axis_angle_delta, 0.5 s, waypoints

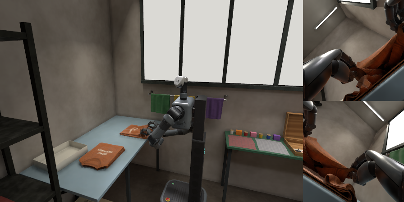R 501 -274 862, 96 2 -28, 28 3 96, 0, tips 18 42 121, 25 59 124, 6 59 124, -13 54 121. L 502 -70 862, 96 2 -27, -27 10 -96, 0, tips 17 -43 121, 25 -58 125, 6 -58 124, -13 -52 121. Base. Camera -209 1497 1680, 35 -90 -26, -93 -36 -1

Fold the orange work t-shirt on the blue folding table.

right position: -1.1 -0.1 -0.3; rotation: 0.00 -1.00 -0.01 2.3; gripper: 0.0; thumb: 0.1 0.9 -0.4; index: -0.1 -0.8 -0.3; middle: 0.0 -0.4 -0.2; ring: 0.0 0.0 0.0
left position: -1.1 0.0 -0.4; rotation: 0.00 -1.00 -0.03 2.1; thumb: 0.1 -1.0 -0.4; index: -0.1 1.0 -0.3; middle: 0.0 0.4 -0.2; ring: 0.0 -0.1 0.0
base: 0.0 0.0 0.0
